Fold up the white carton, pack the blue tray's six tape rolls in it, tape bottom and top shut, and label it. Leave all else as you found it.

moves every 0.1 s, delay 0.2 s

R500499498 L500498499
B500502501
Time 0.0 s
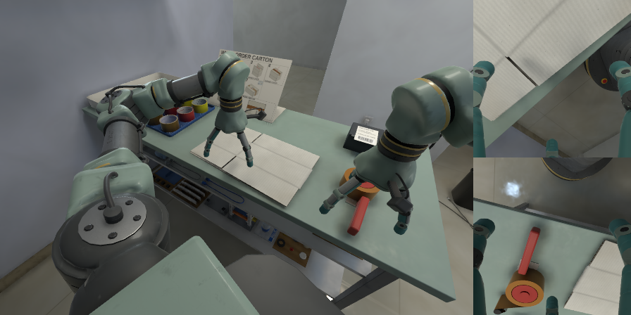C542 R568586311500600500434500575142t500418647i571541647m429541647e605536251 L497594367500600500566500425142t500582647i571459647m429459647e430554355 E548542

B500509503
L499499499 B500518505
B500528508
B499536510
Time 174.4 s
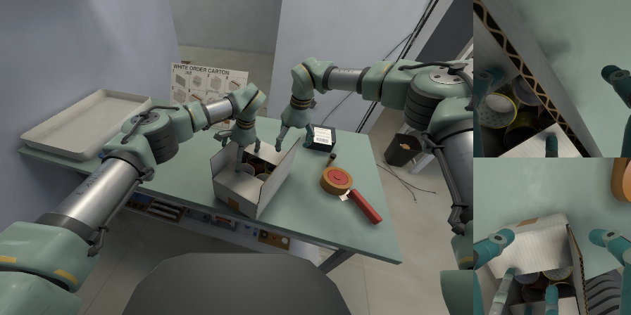C546 R549605376498600503512503401100t500442647i550529647m450529647e590530314 L503623375489599508421487560128t500573647i561463647m438463646e456560324 E500546

R498485429500514502500 Li501502500m498500501
R506508433
R508525450501503500500 Li502502500
R501534473 Lm499500500
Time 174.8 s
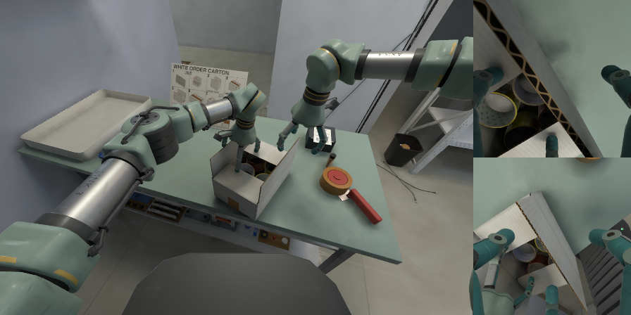C546 R548595355494600504489503401099t500442647i550529647m450529647e604524305 L503623376490599508421487560129t500573647i561464647m437463647e456560324 E500546

R489531496501500501500 L500503498i502501500
R478522511503499504500 L503505497m499500499
R472515518505499508500 L506507494i502500500
R471514519507500510500 L508507492
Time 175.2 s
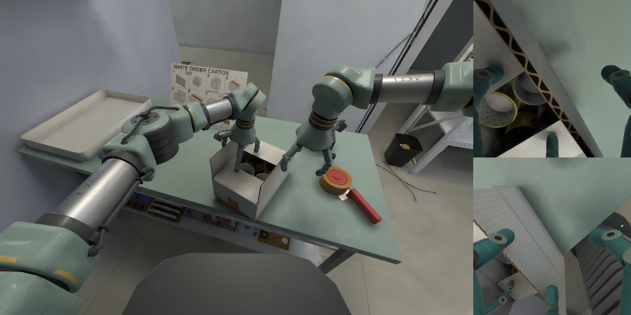C546 R548605347494600505487504401099t500442647i550529647m450529647e606529305 L503623376489599508421487560129t500572647i562465647m437464647e456560324 E500546

R473518518509500512500m499500500 L509505490i501498500m498498499
R475524516509500512500e498529507 L508503491i500497499
R477530515509499512500e500531505 L505502493m500497500
R480533513509499512500 L502500496i499496500
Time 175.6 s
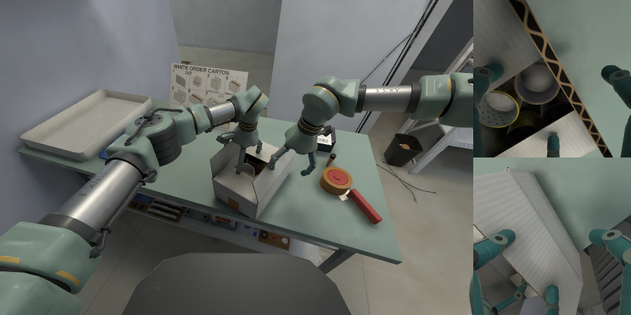C546 R540609352485598512486510401098t500443647i550529647m451529647e606534307 L505625375489599508421486560130t500573647i564466647m436465647e458561324 E500546

R484534510508500511500m497500500 L500498497t500501500i499497500m501497500
R490531506507500509500 L500495498i499497500
R494528502506500507500m497500500 L499493498
R497526500505500506500 L498493498m501498500
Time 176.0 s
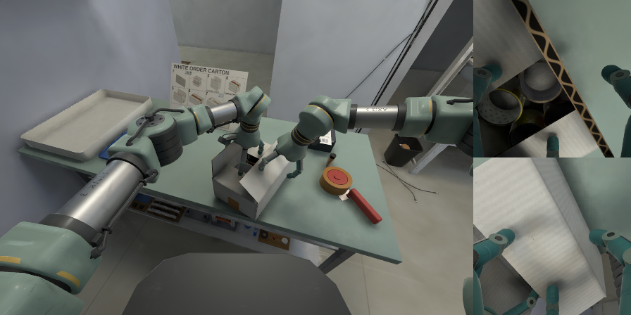C546 R533619358470593522485518403099t500442647i550529647m451529647e608546307 L507624374489599508421487560132t500573647i564464646m436464646e458561324 E500546

R498522499504500504500 L498495498t500499500i498498500m501498500
L498497498m501499500
Rt500501500 L498497499i499500500m500501500
Li500502500m500502500
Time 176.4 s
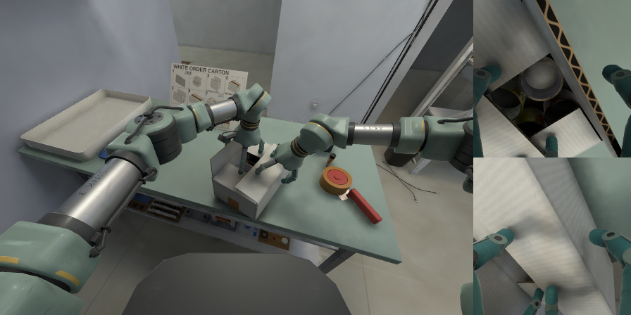C546 R532626359464590526484522404100t500441647i550529647m449528646e609552306 L506623374489599508421487560132t500574647i563462646m437462646e458560324 E500546

hold
Rm501501501
Rm501502501 L498495499
Rm502502501 L497476500
L495453501
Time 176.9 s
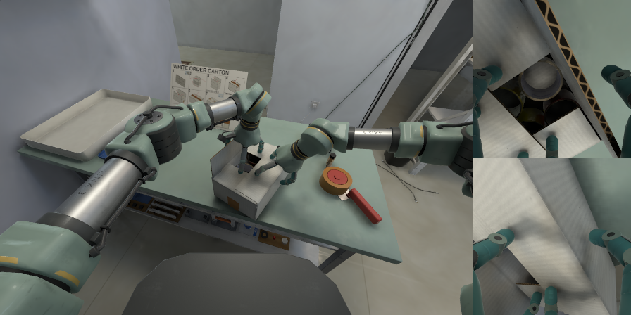C546 R532627359463589527484523404101t500441647i550529647m448528646e610553305 L506623374489599508421486560130t500573647i563463646m437463646e458559324 E500546

L494434502
Rt500501500m503502500 L492429501500499500500
L488438499500495500500
L482452496500490499500
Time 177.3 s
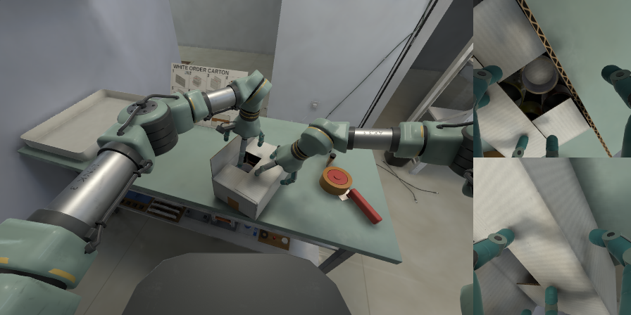C546 R532627359463589527483523404101t500442647i550529647m448528647e610553305 L505609374489599509421486560130t500573647i563464646m437464646e456548325 E500546

Rt500502500m503502501 L475471493499484498500e480487501
Rm504502501 L469485491499480498500e471499501
L466495489499477498500
L465498488499475498500
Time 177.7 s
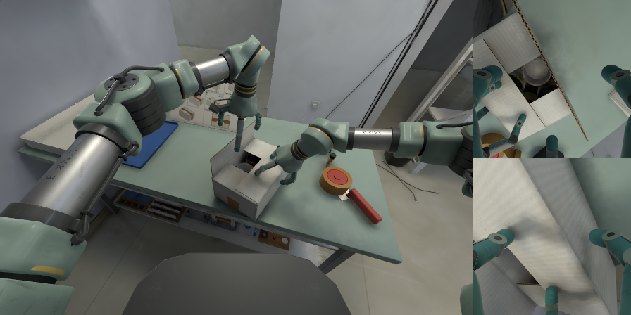C546 R532627359463589527483523404101t500442647i550529647m448529646e609553305 L500594374489599507414487550130t500573647i563464646m437464646e450541325 E500546

Rm504502501 L465500488499474497500
L467503488499475497500
Rm504502500 L475520490499482498500
Rt500501500m505503500 L487535490499489499500
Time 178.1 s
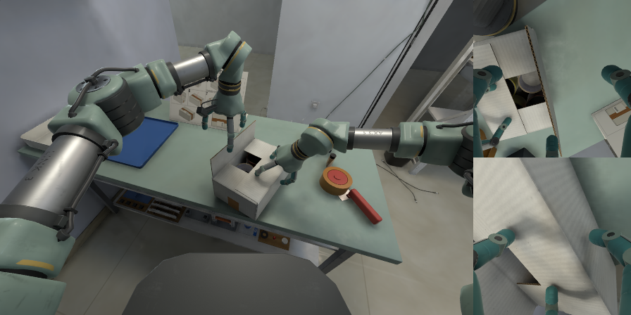C546 R532627359462589527483522404100t500442646i550529647m449529647e610553305 L489593370491599503404490525130t500573647i563464646m437464646e438543325 E500546

L504535487499495500500
L518524482
L528514478
L531511475
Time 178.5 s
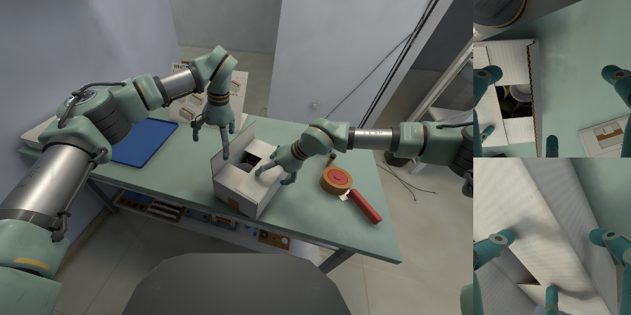C546 R532627359463589527483522404099t500443646i550529647m449529646e610553305 L486603367491600501401491512130t500573647i563464646m437464646e435551325 E500546

L531516475
L529522477
Rt500500501 L525530480m503496501
Rm505503501 L521535482m506493501e516523499
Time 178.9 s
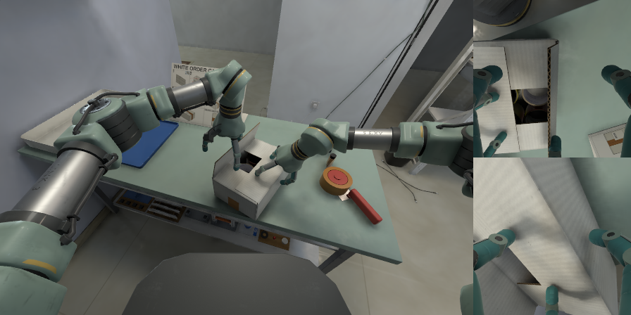C546 R532627359463589527483522404099t500443646i550529647m450529646e610553305 L495607360491600502401491511131t500573647i563464646m433469646e439555325 E500546

L514535487m507492501e511521498
Rt500499500 L509534491m508492502
L505530495
L502525496m508494501
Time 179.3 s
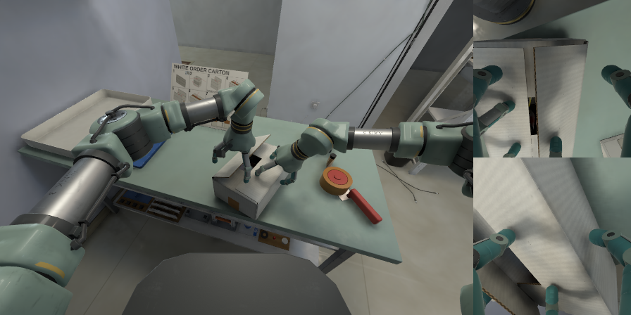C546 R532627359463589527483523404099t500443647i550529647m450529647e610553306 L501617356492600503401492511131t500573647i563464646m433466646e442562325 E500546

L501518497m507494501
Lm507495501
hold
Li501499501m505499501
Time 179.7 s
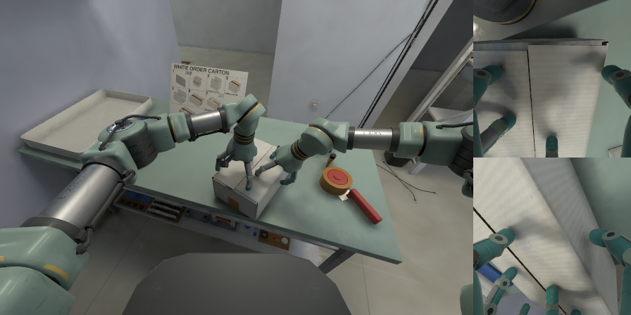C546 R532627359462589527483522404100t500442647i550529647m450529647e610553306 L503623355492600502401492511130t500573647i563464646m437462646e443565324 E500546

hold
Lm505500501
R507495498500502498500t500491500i508505500m496507501 Li501499501m504501501
R519481497498504497500t500483499i513507500m489511501 Lm504502501
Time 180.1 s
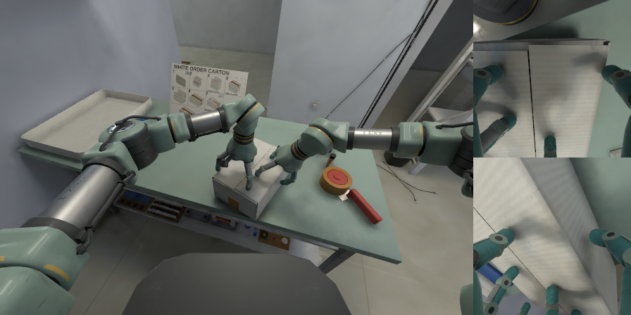C546 R532627359462589527483522404100t500442647i550529647m450529647e610553306 L503623355493600501401493511130t500573647i563464646m438460647e443565324 E500546

R537472500495509495500t500486499m488512500
R553471506492515494500t500494500m491503499 Li501498501m503502501
R565480509489519492500m497498499 Lm503503501
R571490511487522492500t500501500m499496499e511482489 Li501498500
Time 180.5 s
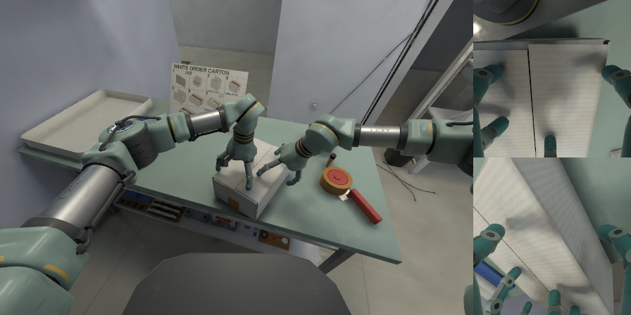C546 R539622359467591527478520404128t500427646i561535647m439540648e614548302 L503623355494600500401494512130t500573647i563464647m438461647e443565324 E500546

R573498510486523491500 Lm503503501
R574505509486524491500 Li502497499m503504501
R573511507486525491500
R572518505486525491500 Li502496499
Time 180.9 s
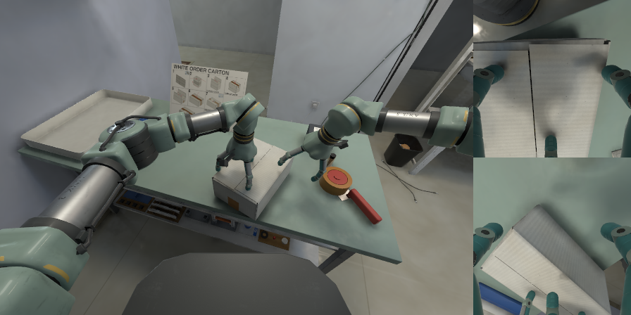C546 R562620362480596520457510410128t500428647i562535647m438536647e618544298 L503623355493600500401494512129t500573647i562465647m437462647e443565324 E500546

R571524503486524490500 Lm503504501
R569530502486524490500
R556527501489520492500 Lm503504501
R535518500 Li503495499m503505501
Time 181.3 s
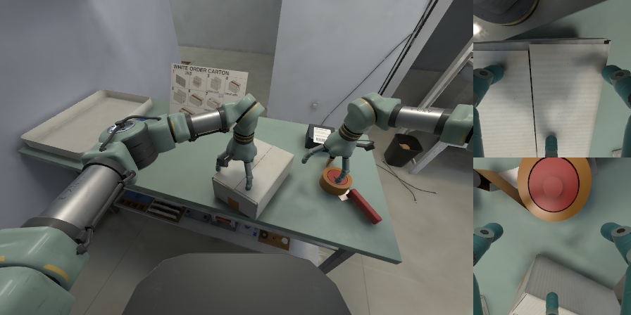C546 R586626363494600508435502424128t500428646i562535647m437536646e618546298 L503623355493600500401493512129t500573647i562465647m437462646e443565324 E500546

hold
hold
hold
Li503495500
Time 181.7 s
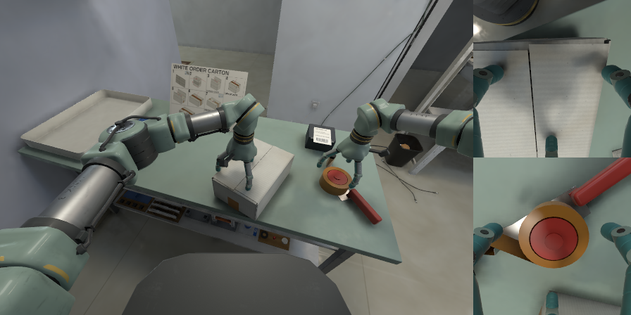C546 R597632363499600500425499434128t500428646i562535647m437536646e617548299 L503623355493600500401493512130t500573647i563465647m437463646e443565324 E500546

Lm504505502
Lm504506502
R498498500
R498498501 Li503495499
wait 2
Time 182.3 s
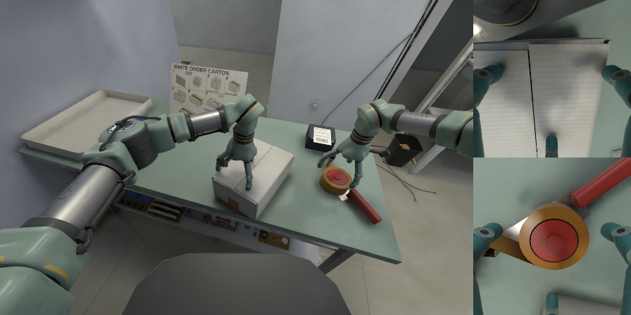C546 R598632364500600500425500434128t500428646i562535647m437536646e617548300 L503623355494600500401494513130t500573647i563464647m437463646e443565324 E500546

hold
R501510496500499499500
R503521494t500504500i496498500m504498500
R503530493499498499500t500505500m505497500 Lm504506502
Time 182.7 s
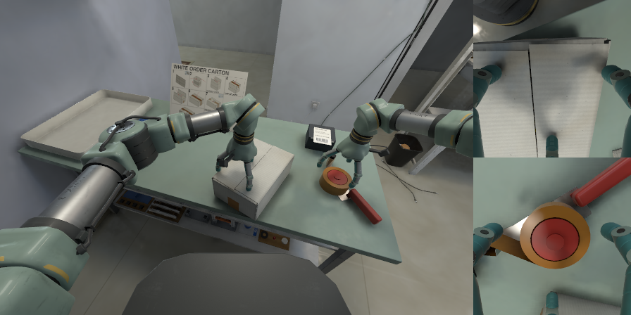C546 R598632364500600500425500434128t500428646i562535647m437536646e616548300 L503623355494600501401494513131t500573647i564463647m437463646e443565324 E500546

R502532495i496498500 Li502497499
R500531498t500503500i497499500
R499527499500500500500t500501501i495497501m506497501
R499519499t500511501i482490501m518489501
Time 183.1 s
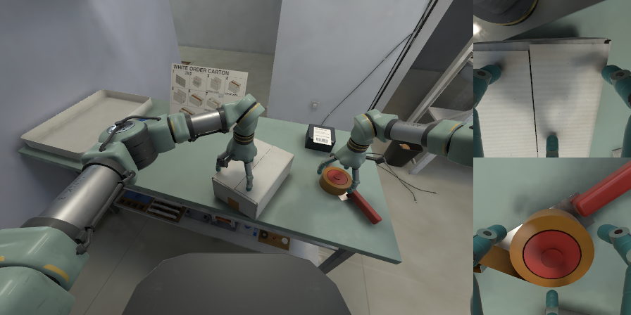C546 R599641362501600499426500433119t500433646i559533647m442534646e616552300 L503623355494600501401493513131t500573647i564462646m436464647e443565324 E500546

Rt500501500i496498500m504498500 Li501498500
Ri504503499m495503499 Lm504505502
Rt500502500i494497500m507497500
Rt500520500i473484497m528484497
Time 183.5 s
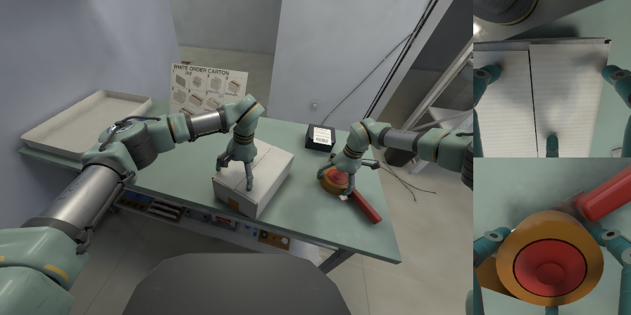C546 R599647362500600499426500433105t500437647i551529647m449529647e615557301 L503623355494600501401494513131t500573647i564462646m437464647e443565324 E500546

Rt500536496i455474487m546473487 Li501499500
Rt500539493i452473482m549472482
Ri453473483 Li500499500
Rt500538494
hold
Rt500537494 Lm505504501
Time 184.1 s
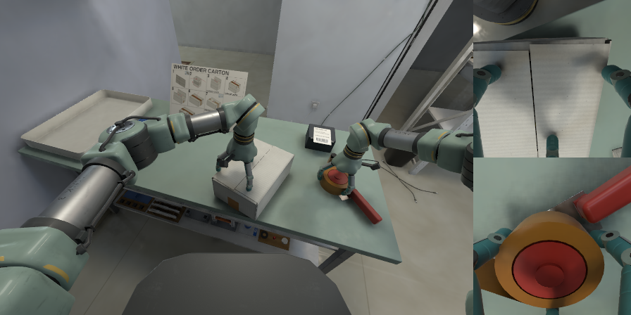C546 R599648362500600499426500433099t500440647i548528647m452529647e615557301 L503623355494600501401494512131t500573647i564463646m437464647e443565324 E500546

hold
Li499499500
hold
Li499500501
Li498500501
R498488499
R497470499
R491454501498504504500m547471482
R482445502494512511500
R473446503489520518500
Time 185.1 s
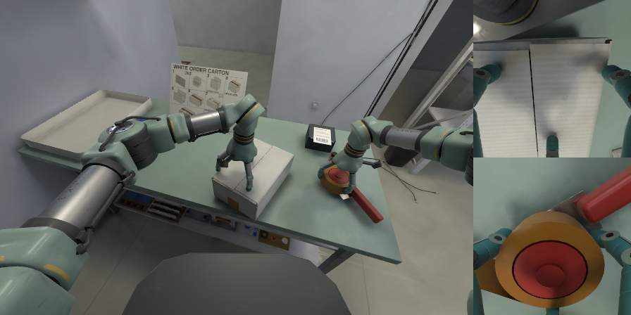C546 R598644362500600499426500433099t500440647i548528647m452529647e615556300 L503623355494600501401494512131t500573647i564463646m437464646e442565324 E500546

R467448504486524522500 Li497501502
R464451505485526524500
R463453507485526524500
R463455509485527524500 Lm505503502
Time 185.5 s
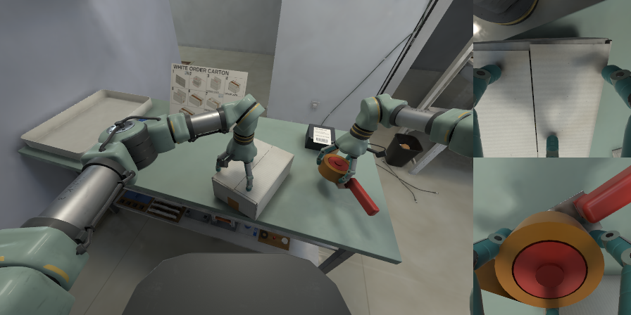C546 R590627363480598490416478451099t500440647i548528647m451529647e614550301 L503623355494600501401494512131t500573647i564463646m437464646e442565324 E500546

R463457511485526524500 Li496501501
R465460514485526524500
R466462516486526525500
R467464518486527525500
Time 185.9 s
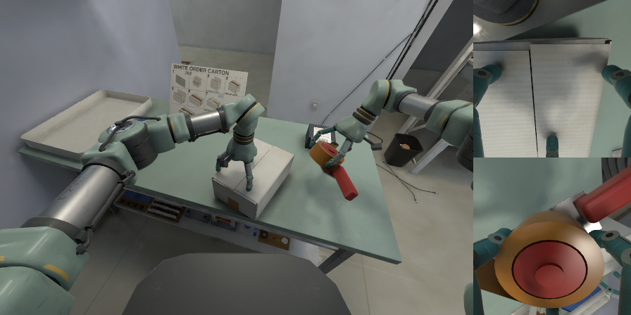C546 R578613367452586485415450483099t500440647i548528647m451529647e610549305 L503623355494600501401494512131t500573647i564463647m436464647e443565324 E500546

R468466519485527525500
R470468521485527524500 Lm506503502
R472472523485526524500 Li496502501
R475475525485526524500
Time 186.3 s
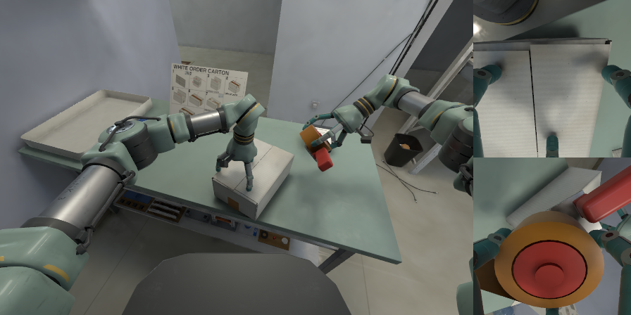C546 R567602373427567491432428516099t500440647i548528647m451528647e607552307 L503623355494600501401494512131t500573647i564463646m436464647e443565324 E500546

R477478527485527525500
R480481528485527525500
R481484529486527525500 Li495502502
R484488530486527524500 Lm506503501
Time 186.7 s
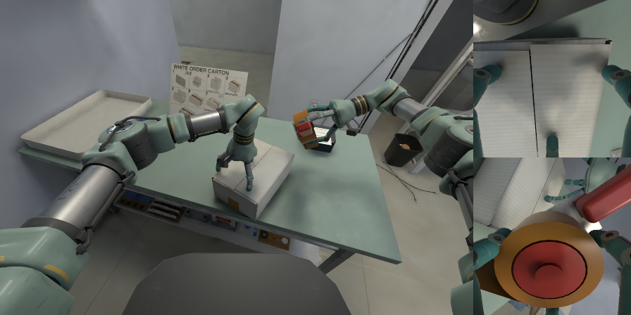C546 R558594382411545506462419544099t500440647i548528647m451528647e605557309 L503623355494600501401494512131t500573647i564463646m436464647e443565324 E500546

R487493531486527524500
R490498532485527524500e498525496
R493502533485527525500
R495506533485527525500
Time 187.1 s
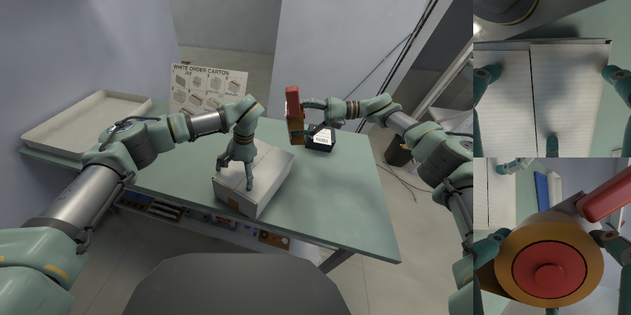C546 R553590395407520531505424565099t500440647i548528647m451528647e606567306 L503623355494600501401494512131t500573647i564463646m437464646e443565324 E500546

R496510533486527525500 Li494502502m507503502
R498510527488523520500
R499507517492515513500 Li494503502
R499502507
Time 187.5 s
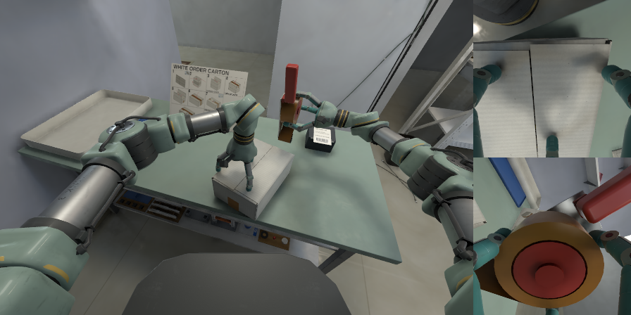C546 R552593406416503555543441569099t500440647i548528647m451528647e604576305 L503623355494600501401494512131t500573647i564463646m437464646e443565324 E500546

hold
Li493503502
hold
hold
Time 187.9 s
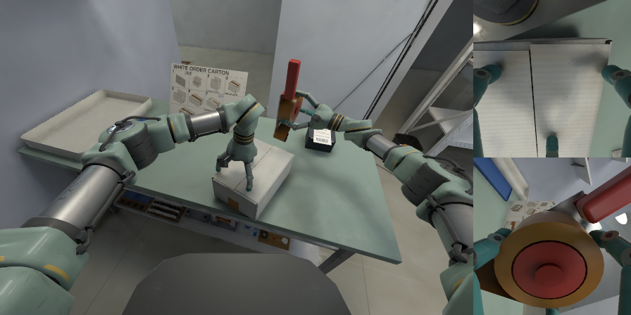C546 R553594409420500560550446568099t500440647i548528647m451528647e604578304 L503623355494600501401494512131t500573647i564463646m436464646e443565324 E500546

hold
R498497498 Li493503502
hold
Li492503502m507503503
hold
Lm508503503
Lm508503502
Ri455472483m547471482
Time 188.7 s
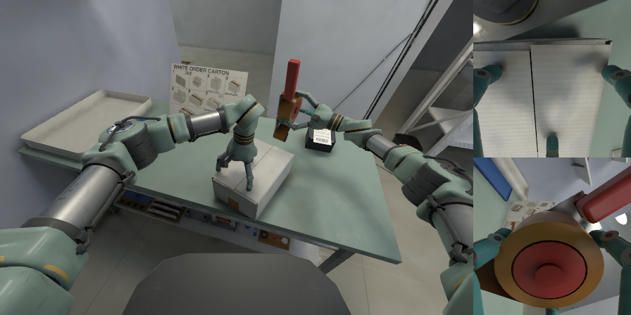C546 R553594409420500560550446568099t500440647i548528647m451528647e604578304 L503623355494600501401494512131t500573647i564463646m436464647e443565324 E500546

R498500498
R497513496
R496528495
R496541494
R495543493 Li492504503
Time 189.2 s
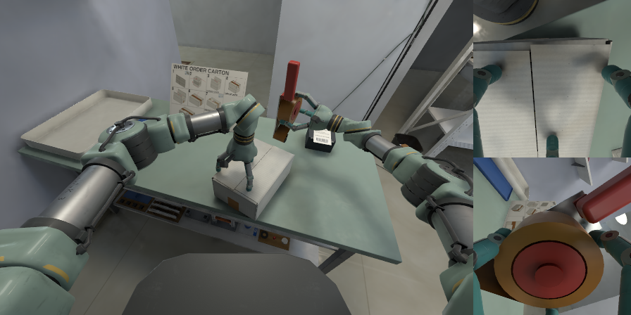C546 R552597408420501560550446568099t500440647i548528647m451528647e603580304 L503623355494600501401494512131t500573647i564463646m436464647e443565324 E500546

R493535490
R490523486 Lm508502501
R487510482 Li491504502m508502501
R486501480
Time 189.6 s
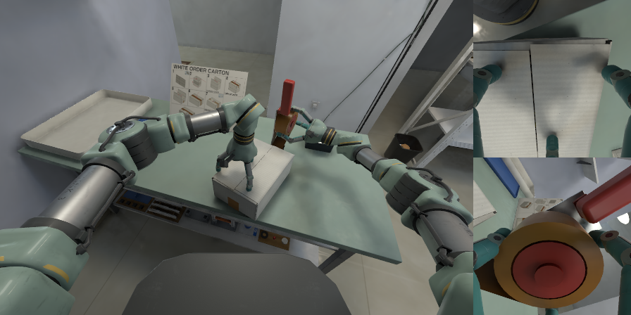C546 R551610406420500560550446567099t500440647i548528647m451528647e600587303 L503623355494600501401494512131t500573647i564463647m437464647e443565324 E500546

R489489484
R492476490
R493467494m544468483
R494463495 Li490503502
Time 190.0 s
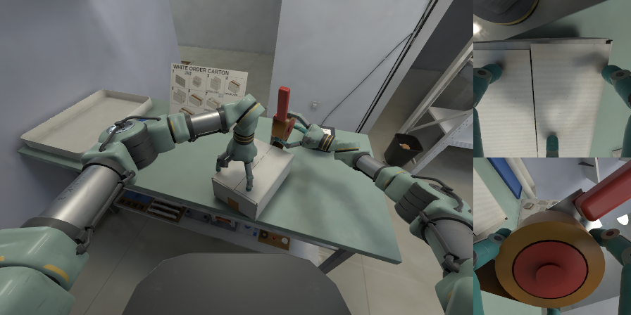C546 R548609402420501561550444566099t500440646i550526646m454531646e605588298 L503623354494600501401494512130t500573647i564464646m437464646e442565324 E500546

R495463495i451475483m543466483
R494465495 Li489503503
R492478491
R488493486
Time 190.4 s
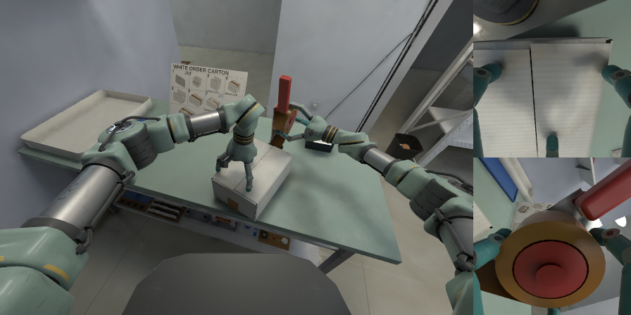C546 R548598401420500560550443566099t500441646i550527647m453530647e609583298 L503623354494600501401494512130t500573647i565464646m437464646e442565324 E500546

R486504481 Li488503502
R482507477 Lm507502502
R478506471i455472484 Li489503502
R475506467
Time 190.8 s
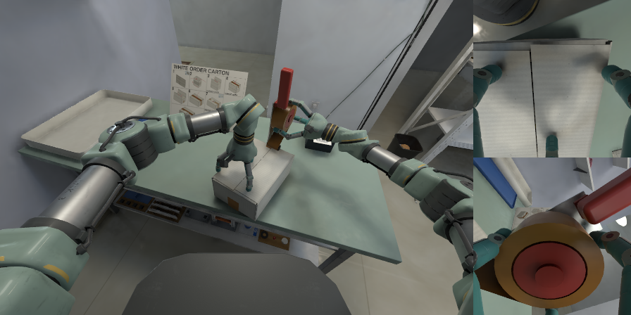C546 R544596398420500560551446567098t500440646i547529646m451528647e612582296 L503623355494600500401494512130t500573647i564463647m437463646e443566324 E500546

R473505465
R475505466 L497505501
R481505475 L495496503500503501500
R489505485i455470484m547470483 L493487506500506499500
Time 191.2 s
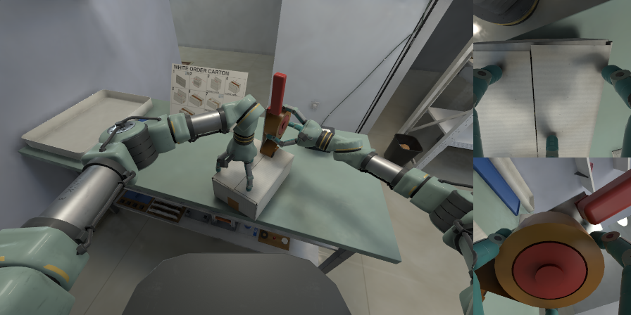C546 R536596387420500560551447568099t500441646i547529646m451528647e616586290 L503623355493600501401493512130t500573647i563463646m437464646e443566325 E500546

L490486510499512496500
L488490514498516493500i502500500m498500500
L486497516497520492500i508498499m494499499
L485502517496521491500i509498498
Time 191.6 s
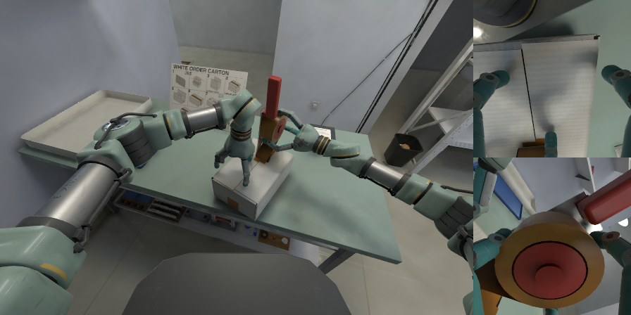C546 R533596383420500560551448568099t500441646i547529646m451528647e617586288 L501620357497600500403497522120t500573647i554466648m443465648e440563324 E500546

L486503517496521490500m496499499
L486504517496521490500i503499499m498499499
L487505517497520490500
Ri456469484m547471483 L487507515497519490500
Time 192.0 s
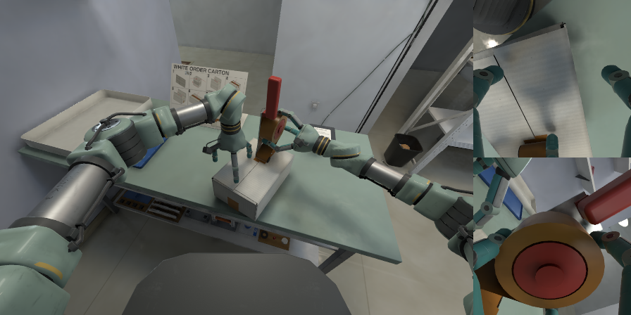C546 R533596383420500560551448568099t500441646i547529646m451528647e617586288 L497622363507600495411508544129t500573647i563464647m437464647e436564324 E500546

L491514511498514493500
L494520506
L497518501
hold
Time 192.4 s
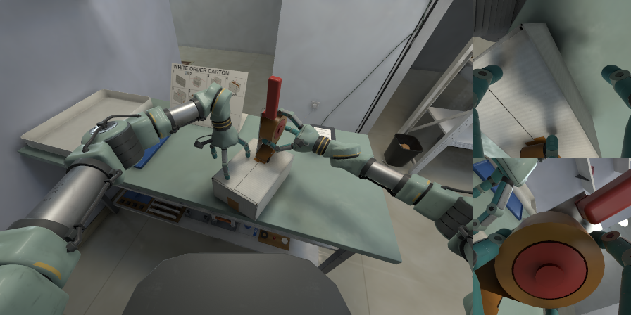C546 R533596383420500560551448568099t500440646i547529646m451528647e617587288 L494625367514599490421517559130t500573647i563464647m437464647e435566323 E500546

hold
Li499503501
hold
Li499504501m500502501
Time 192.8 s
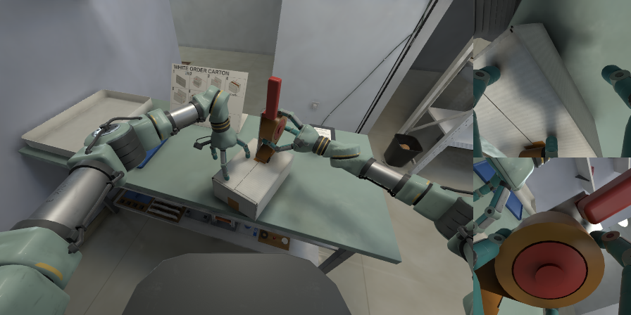C546 R533596383420499560551448568099t500440646i548529646m451528647e617587288 L494626368515598489421519559132t500573647i563461646m436462646e436567324 E500546

R494504492503500497500i456468484m547472483
R484503479506500495500 Li499505502
R475503466509500493500 L500509498501500502500m501503501
R469502458510500492500
R467503456510501491500 Li499506502m500503501
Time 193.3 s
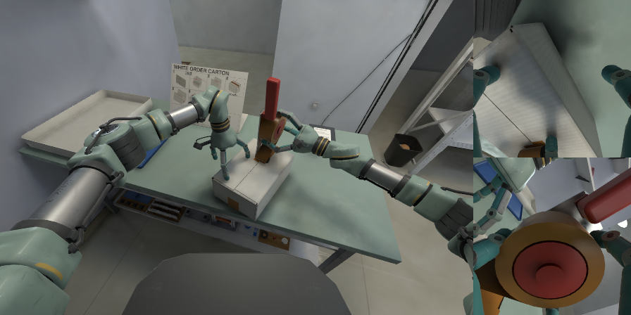C546 R531596380420499560550445567099t500441646i548529647m452529647e618588287 L494626368516598489422519559132t500573647i564461646m437462646e436567324 E500546

R466503455510500491500 L499509498i498506502
R466504455510500491500
R467504455510500491500
R466504455510500491500i453469483m544468483
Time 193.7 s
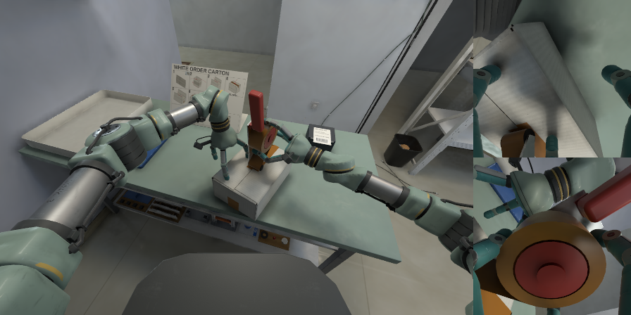C546 R522595368420499560547436561099t500441646i550529647m453530647e619592284 L494626368516598488422520559131t500573647i564462647m437463646e436567324 E500546

R466504455509500491500 Li498506501m500503501
R466504455509500492500
R468504457508500493500i452471483m542466483e490513501
R470505459508500493500 Li497507501
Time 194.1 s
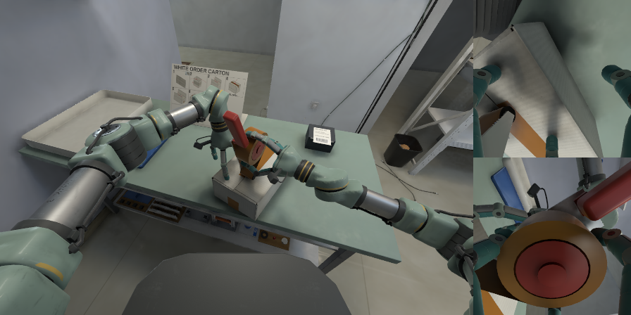C546 R510594353420499560540424552099t500442646i551528647m454531646e617597281 L494626368516598488422520559131t500573647i564463647m437463647e436567324 E500546

R472505462507500493500 Li497507502
R472505464507499493500
R473505465507499493500i451472483m542465483
R475507468507499493500
